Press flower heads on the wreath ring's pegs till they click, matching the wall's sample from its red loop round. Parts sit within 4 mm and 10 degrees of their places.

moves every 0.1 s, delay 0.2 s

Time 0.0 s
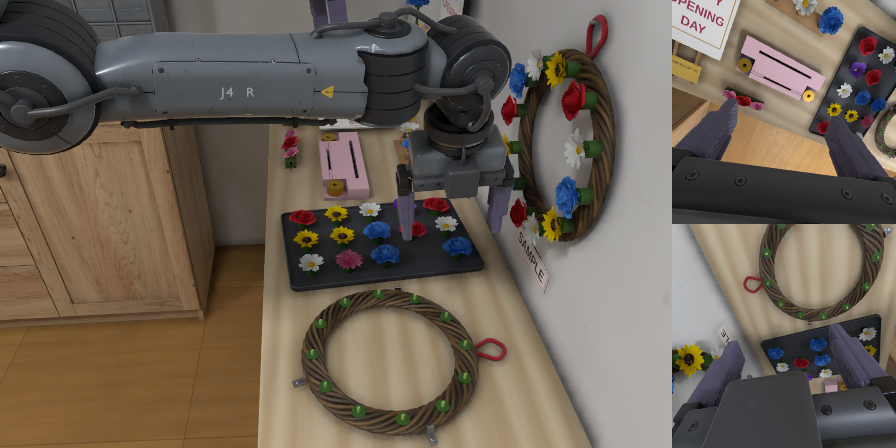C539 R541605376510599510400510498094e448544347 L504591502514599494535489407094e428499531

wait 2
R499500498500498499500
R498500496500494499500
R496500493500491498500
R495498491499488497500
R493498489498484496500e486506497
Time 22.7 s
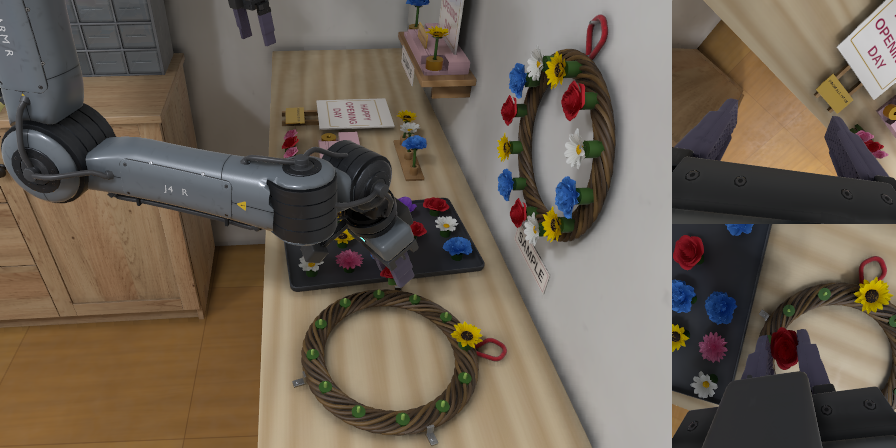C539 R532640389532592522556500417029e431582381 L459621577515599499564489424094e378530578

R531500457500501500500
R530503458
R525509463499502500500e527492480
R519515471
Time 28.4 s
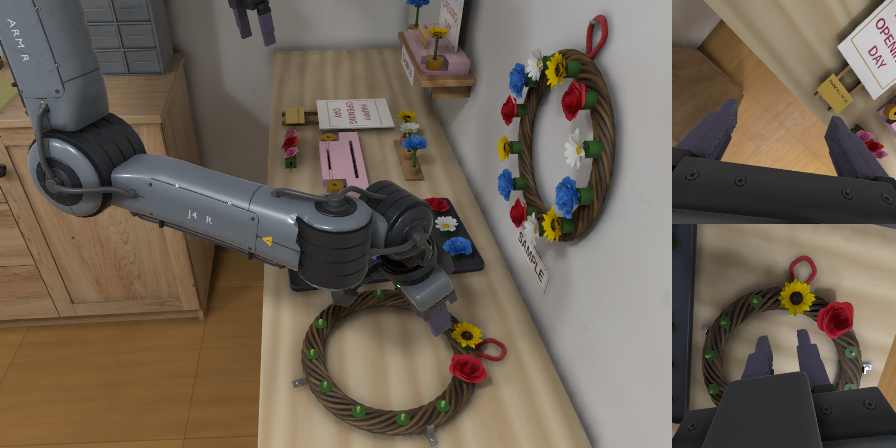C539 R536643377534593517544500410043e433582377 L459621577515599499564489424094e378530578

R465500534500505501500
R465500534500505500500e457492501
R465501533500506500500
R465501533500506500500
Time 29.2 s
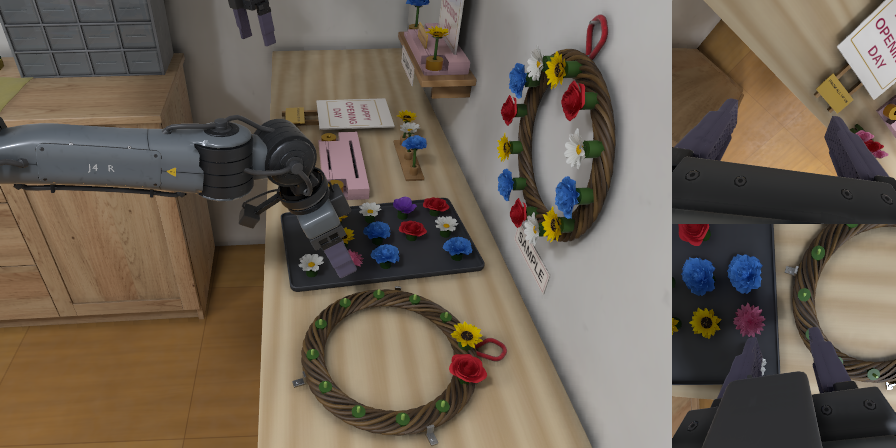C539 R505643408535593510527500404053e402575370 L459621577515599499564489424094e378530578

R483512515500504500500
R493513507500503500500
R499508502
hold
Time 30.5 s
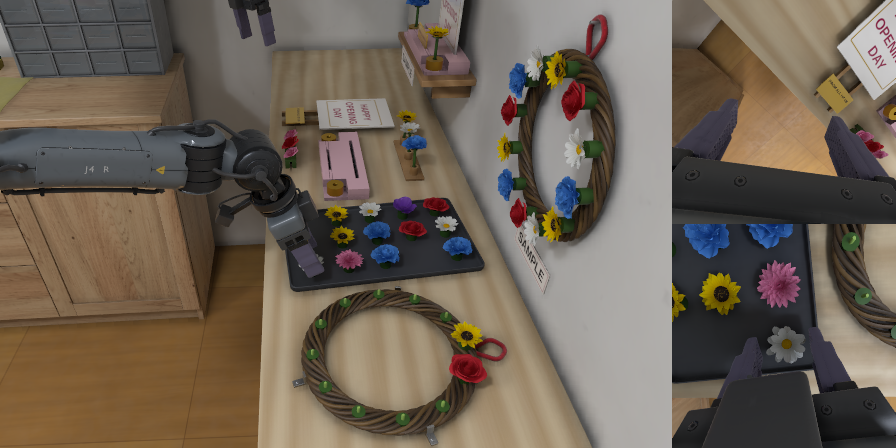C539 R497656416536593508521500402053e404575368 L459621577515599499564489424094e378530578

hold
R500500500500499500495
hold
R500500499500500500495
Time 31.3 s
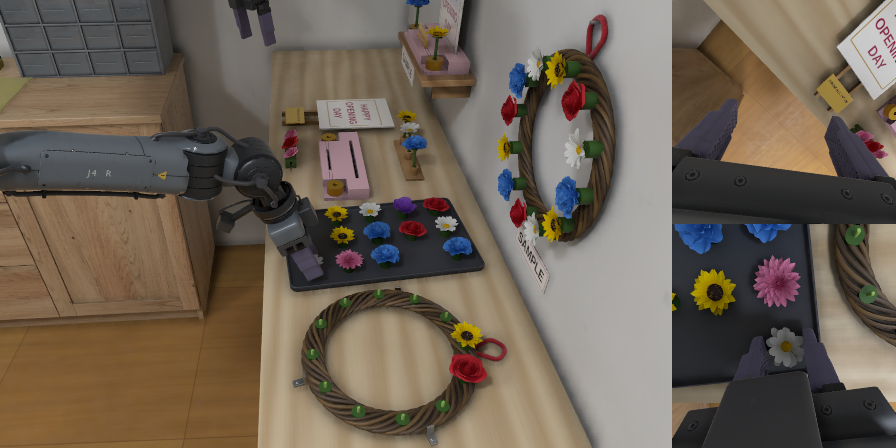C539 R497657415536593508520500402039e404575368 L459621577515599499564489424094e378530578

hold
R501498500500500500496
R501488499
R502476497500501500496
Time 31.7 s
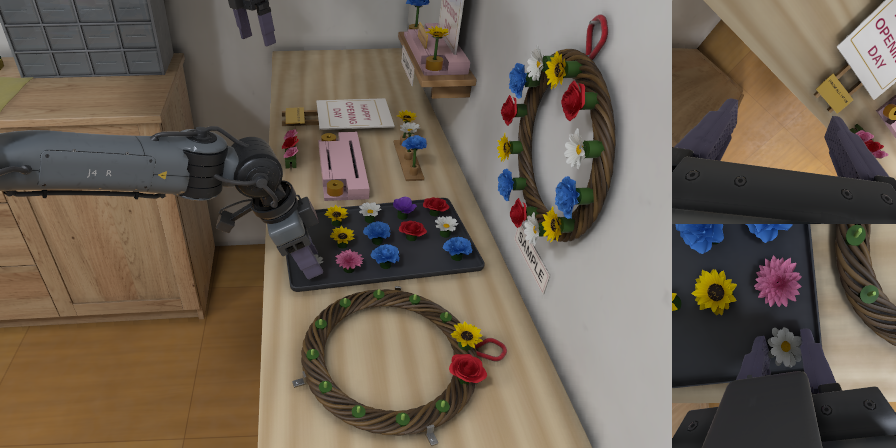C539 R497657416536593508521500402035e404575368 L459621577515599499564489424094e378530578

R506467490500501500505
R512464482500501500500
R520474472500502500505
R526487464
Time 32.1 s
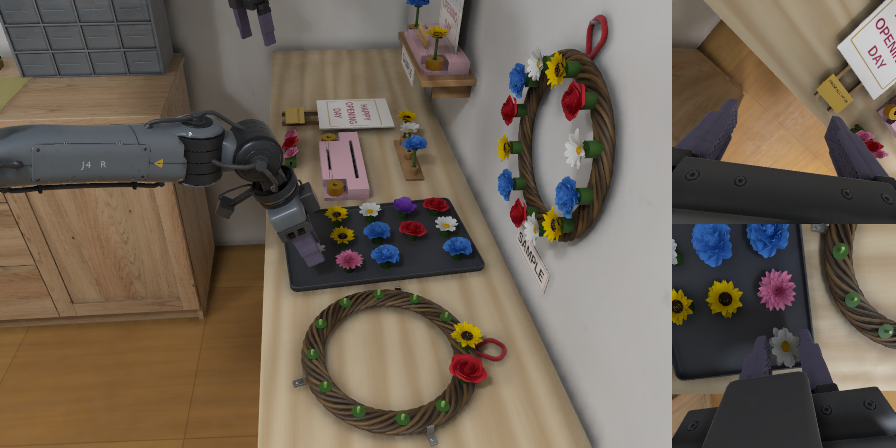C539 R499645413536593507520500402031e402573366 L459621577515599499564489424094e378530578

R528495460500501500500
R528499459500502500500
R529500459
R528500459500501500500
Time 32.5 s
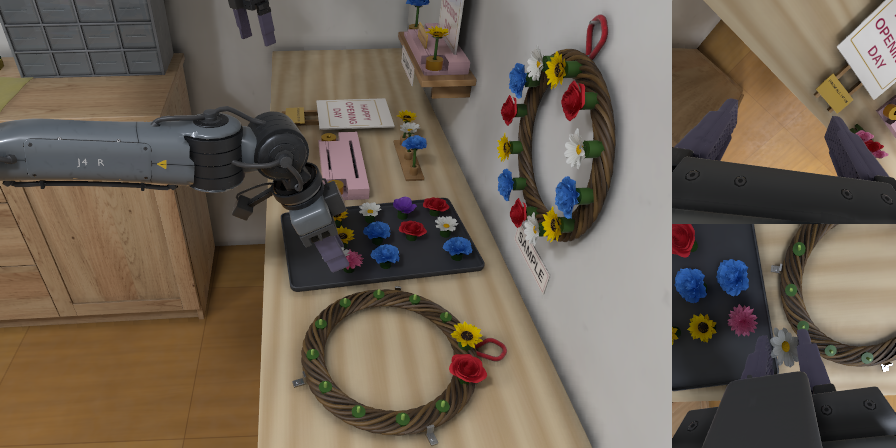C539 R510640396536593507517500401029e403576378 L459621577515599499564489424094e378530578

R527500459
R528500459499502500500
R528500458
R528500458500501500500
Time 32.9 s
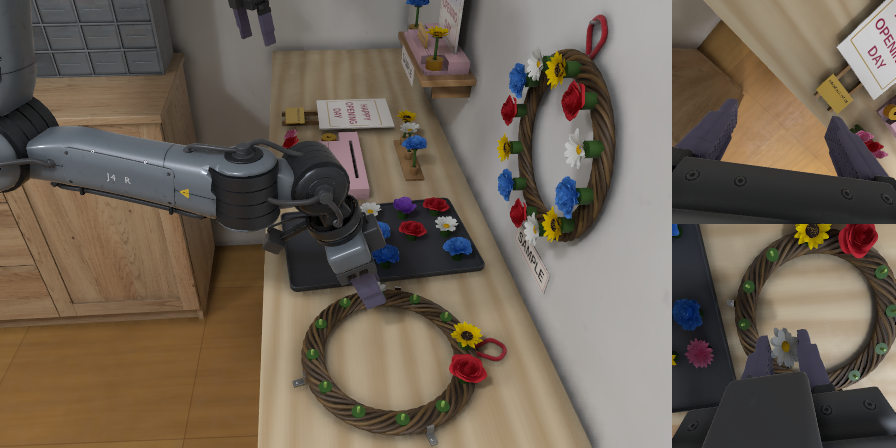C539 R522640378536593506515501401029e417581385 L459621577515599499564489424094e378530578

R528501459500502500500
R528503461
R524509465
R518515472500501500500
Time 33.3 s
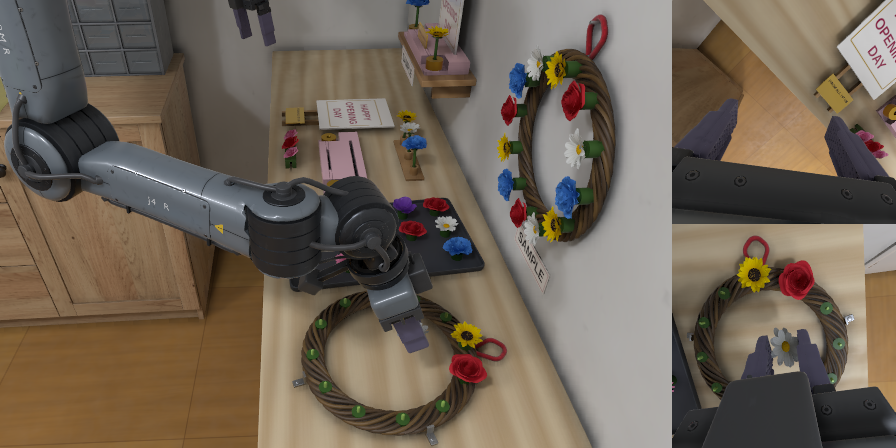C539 R535640360536593505513500401029e434582380 L459621577515599499564489424094e378530578

R509517485500502500500
R503515495
R500509500
R500503500
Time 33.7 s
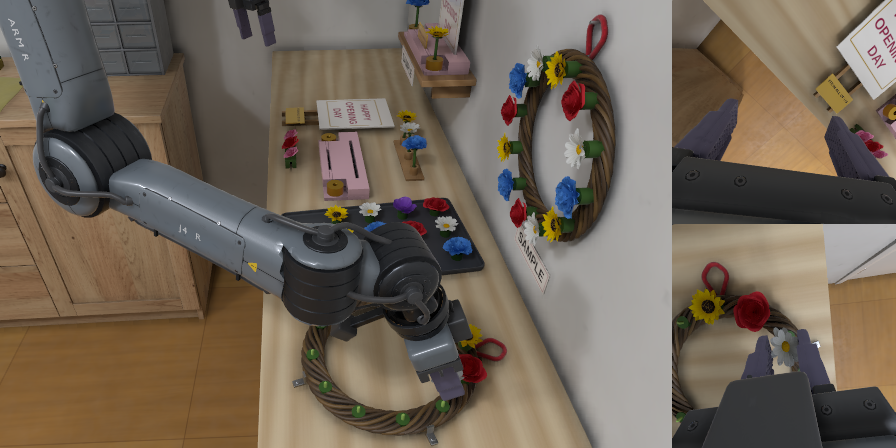C539 R542647350536593505511501401029e440581374 L459621577515599499564489424094e378530578

hold
hold
R499505500
R499509500
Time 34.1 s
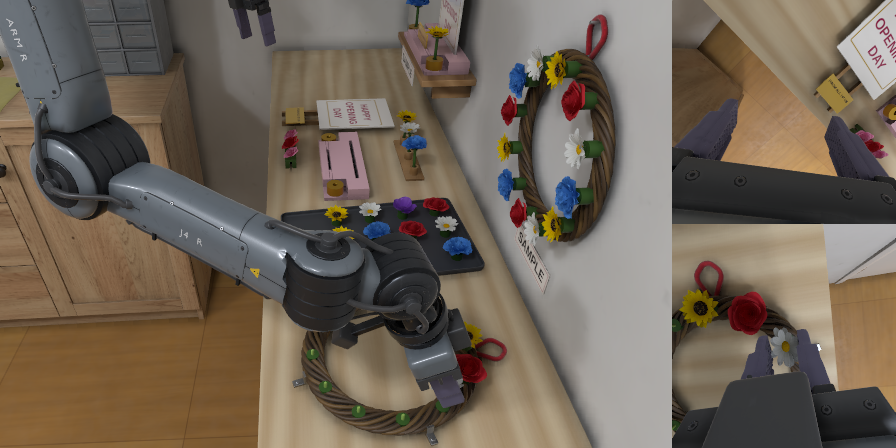C539 R542648350537593504511500401029e440581373 L459621577515599499564489424094e378530578

R499509500
R500505500
R500502500
R500501500
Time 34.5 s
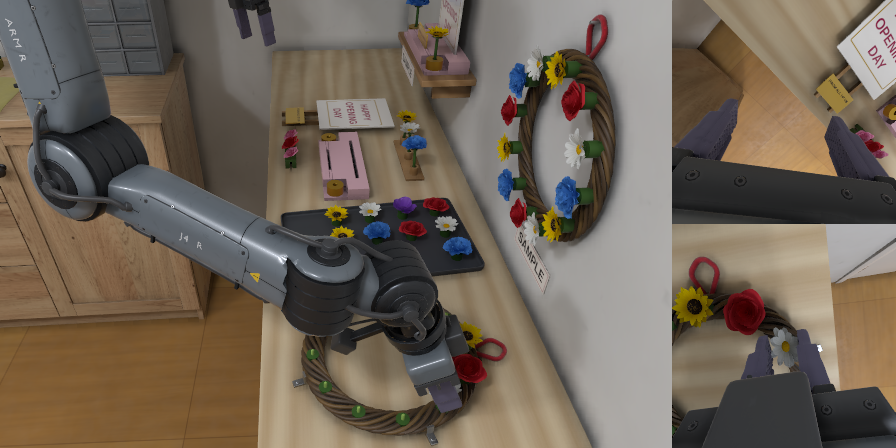C539 R541651350536593504511500401029e440581372 L459621577515599499564489424094e378530578

hold
hold
R500501500500500500520
hold
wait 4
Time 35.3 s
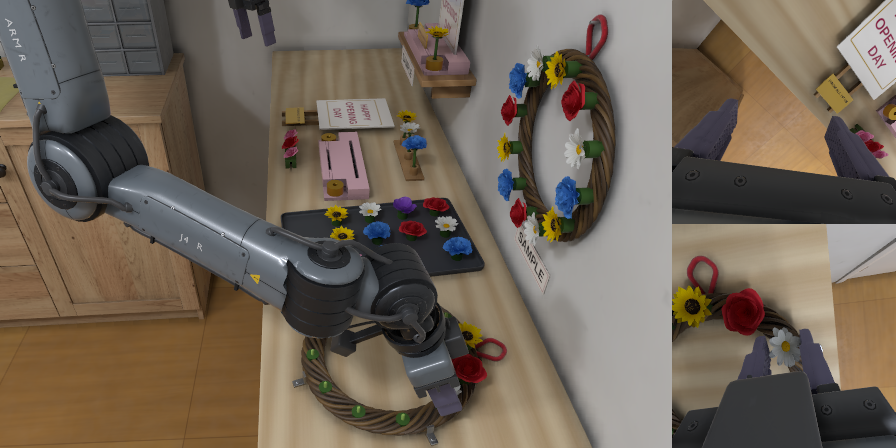C539 R541652350536593505511500401048e440581372 L459621577515599499564489424094e378530578

R502494500
R505484500
R506482500500500500464
R504488501
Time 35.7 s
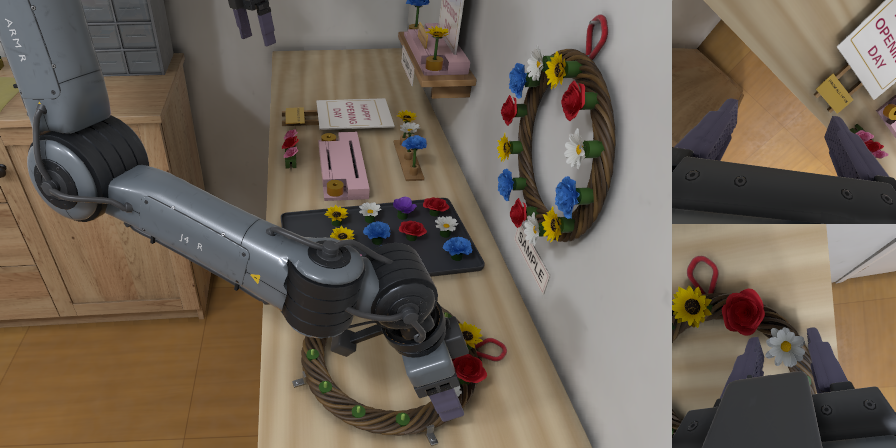C539 R542650350536593504511500401049e440581373 L459621577515599499564489424094e378530578

hold
R500499500
hold
hold
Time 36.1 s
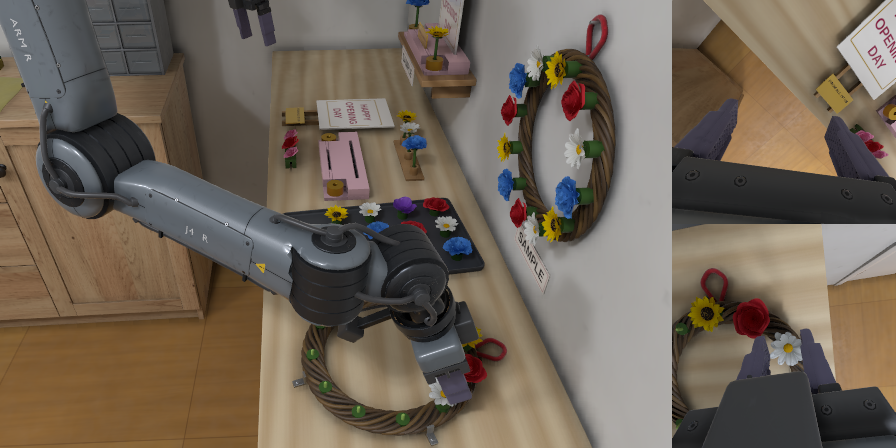C539 R543646350536593504511500401021e441581374 L459621577515599499564489424094e378530578

hold
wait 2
R500504500
R500508500
R499509500
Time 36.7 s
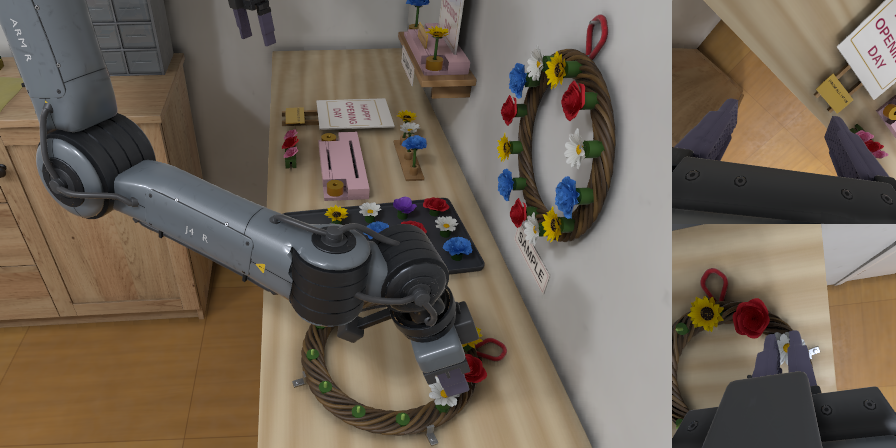C539 R543646350537593504511500401013e441581374 L459621577515599499564489424094e378530578

R499508500
R498509500
R497508499
R498505499
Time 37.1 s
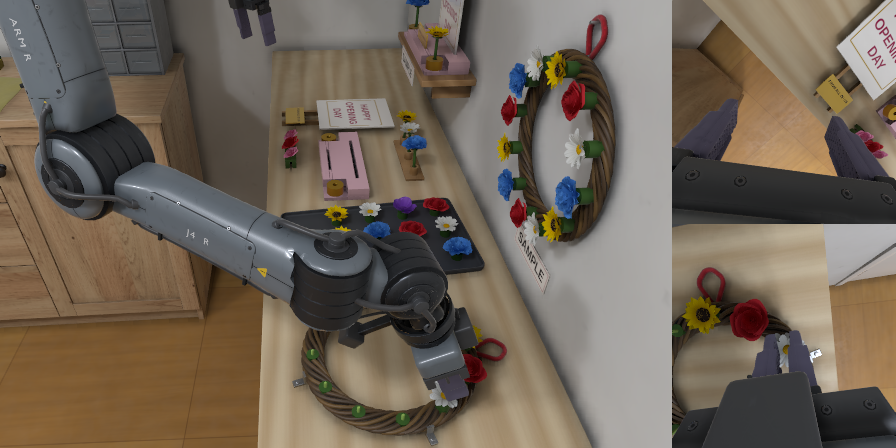C539 R544649350537593505511501401013e441581373 L459621577515599499564489424094e378530578

hold
hold
R496495506e496502507
R495486514499500500540e492503514
R493485530
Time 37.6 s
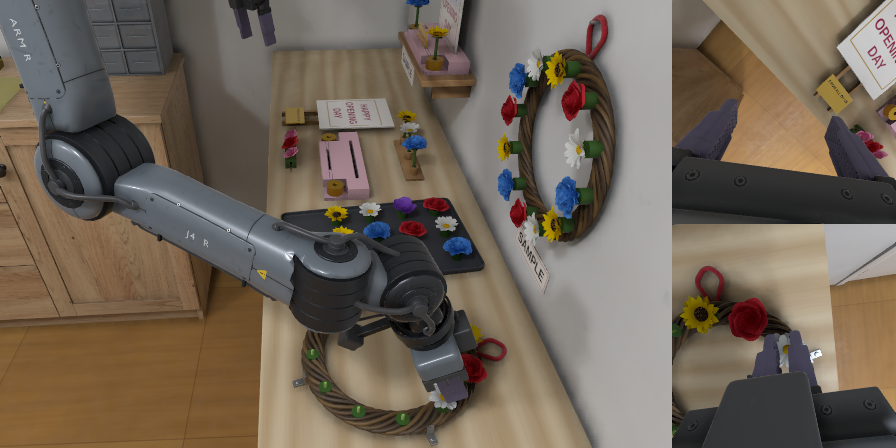C539 R543649350537593505511501401013e440581374 L459621577515599499564489424094e378530578

R491491544
R489497550
R489499551500499500500
R489499551
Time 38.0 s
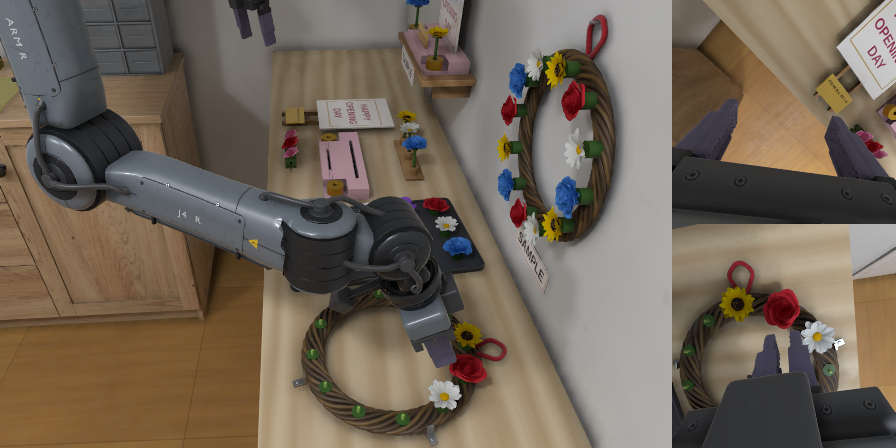C539 R540643365537593504511500401028e432582380 L459621577515599499564489424094e378530578

R489500551
R489501551
R489500550500499499500
R489500550
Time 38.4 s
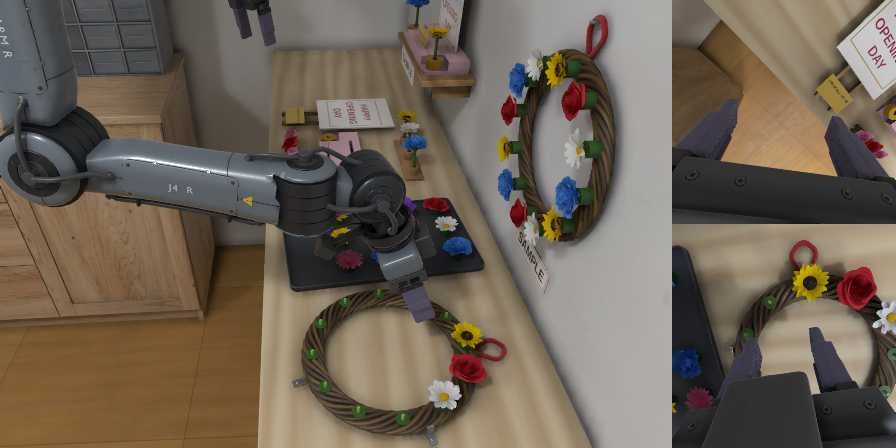C539 R535643388537593504512500401054e425582379 L459621577515599499564489424094e378530578

R489501550
R490503546
R492507539501499500500
R495511525
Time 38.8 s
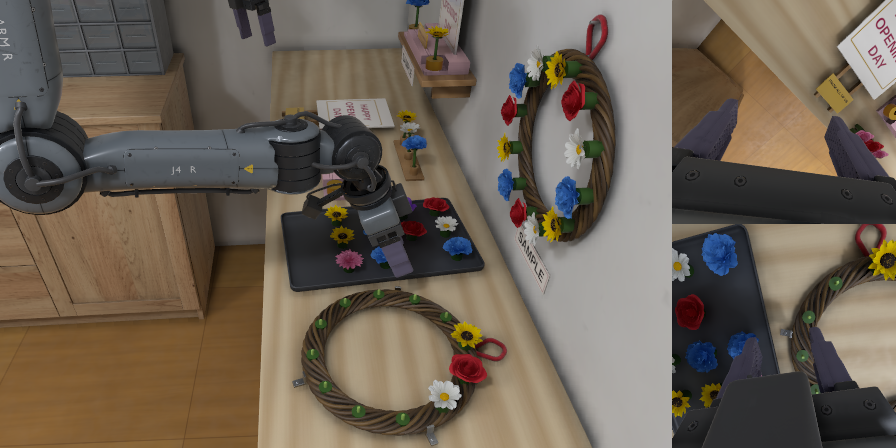C539 R530644411538593504513499401054e426581375 L459621577515599499564489424094e378530578

R497512512
R499507503
R500502501
hold
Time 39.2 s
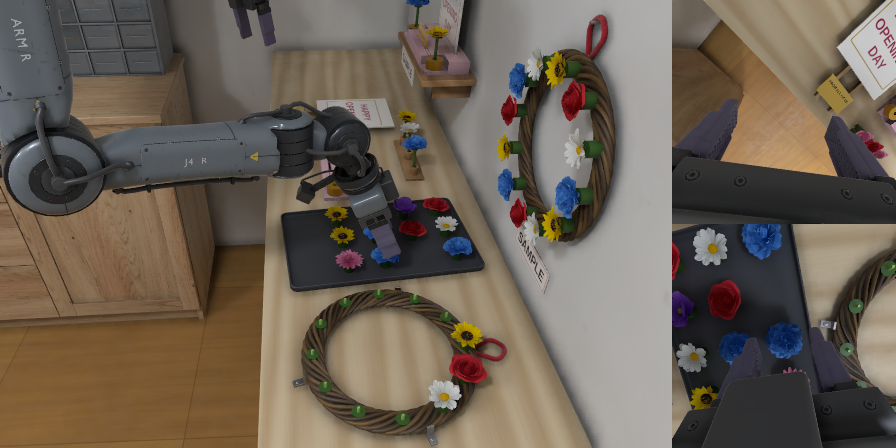C539 R528648420537593505513500401054e428581376 L459621577515599499564489424094e378530578

hold
R501511500
R501520501
R501519501
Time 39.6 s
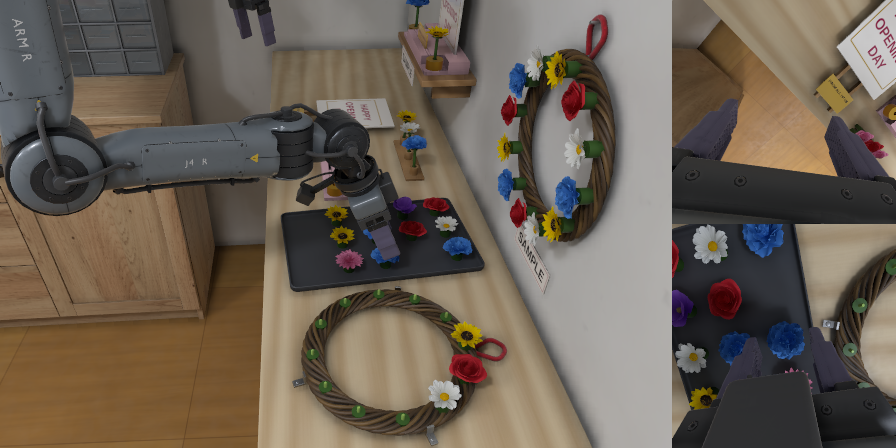C539 R528649420538593505514500401054e429581376 L459621577515599499564489424094e378530578

R500514500500500500495
R499508500
R500503500
R500501500
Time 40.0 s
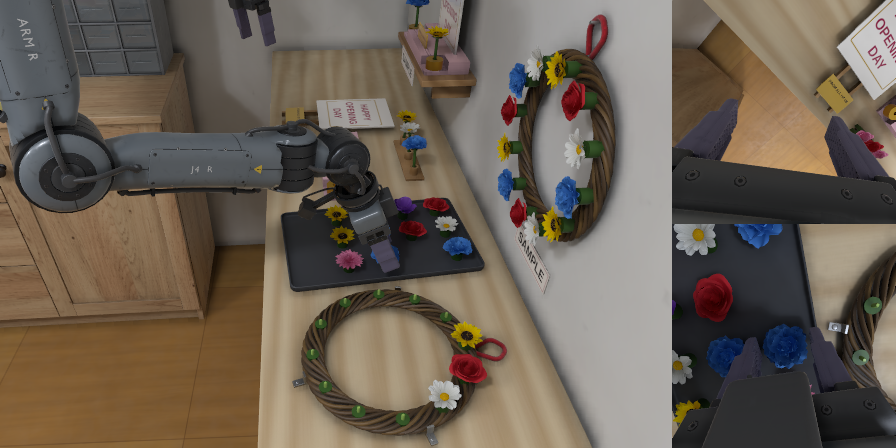C539 R528657420537593505514500401054e430582378 L459621577515599499564489424094e378530578

hold
R500500500500500500495
R500500500
R500500500500500500495
